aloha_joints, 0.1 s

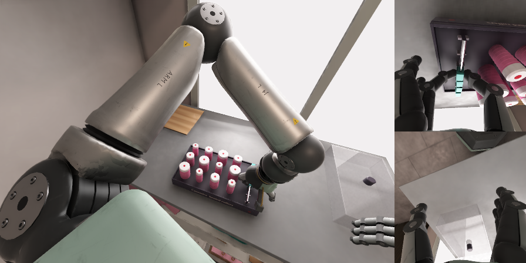R joints 129 48 -124 122 -74 20 69, 453 -254 148, 0 0 -100, 0 100 0, 126, tips 0 -75 145, 23 74 147, 0 74 147, -23 74 147. L joints 117 9 -121 121 -69 0 125, 451 82 64, 24 18 -95, -33 94 10, 9, tips 0 14 145, 23 -78 145, 0 -13 146, -23 -78 145. Torso joints 638. Base. Head 40 44. Camera 118 51 589, 55 47 -69, 65 -76 0
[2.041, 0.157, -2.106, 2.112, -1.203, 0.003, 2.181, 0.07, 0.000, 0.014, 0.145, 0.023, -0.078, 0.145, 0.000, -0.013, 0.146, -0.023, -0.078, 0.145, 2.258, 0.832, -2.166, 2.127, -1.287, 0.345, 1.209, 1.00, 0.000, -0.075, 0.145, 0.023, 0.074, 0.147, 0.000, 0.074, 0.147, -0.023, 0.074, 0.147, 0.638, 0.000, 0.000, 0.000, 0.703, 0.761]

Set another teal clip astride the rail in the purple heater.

[2.039, 0.138, -2.109, 2.128, -1.215, -0.028, 2.216, 0.07, 0.000, 0.013, 0.144, 0.023, -0.078, 0.145, 0.000, -0.013, 0.145, -0.023, -0.078, 0.145, 2.258, 0.831, -2.166, 2.127, -1.287, 0.345, 1.210, 1.00, 0.000, -0.075, 0.145, 0.023, 0.074, 0.147, 0.000, 0.074, 0.147, -0.023, 0.074, 0.147, 0.638, 0.000, 0.000, 0.000, 0.702, 0.761]
